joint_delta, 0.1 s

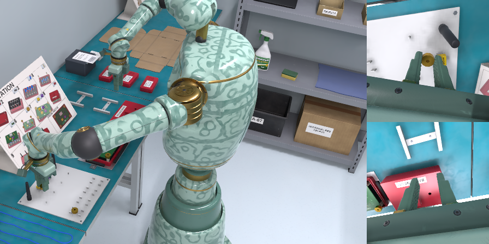R joints 109 49 -128 115 -114 73 -129, 413 -249 130, 0 -1 -100, -13 -99 1, 32. L joints 87 45 -113 78 109 -71 -63, 515 326 45, 1 0 -100, 89 -46 1, 21. Torso joints 368. Base. Camera -62 1337 1226, 8 -79 -61, -98 -18 10

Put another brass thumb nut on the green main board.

R503501500503500502500500 L547467455574497507839489 T498 B500500500
